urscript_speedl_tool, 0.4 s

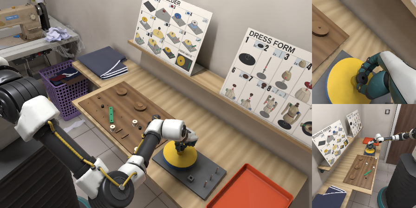R 172 830 678, 0 100 -1, 66 0 75, 22, tips 14 28 124, 24 65 125, 6 65 125, -11 43 56, -22 41 51. Base. Camera 919, 5 66 75, 100 -8 0

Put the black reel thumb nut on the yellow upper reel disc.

speedl(in_tool([0.000, 0.002, 0.014, 0.00, 0.00, 0.00]), a=5)
rq_move(236)
set_thumb([0.000, 0.000, 0.000])
set_index([0.000, 0.000, 0.000])
set_middle([0.000, 0.000, 0.000])
set_ring([0.000, 0.000, 0.000])
set_little([0.000, 0.000, 0.000])
set_base([0.000, 0.000, 0.000])
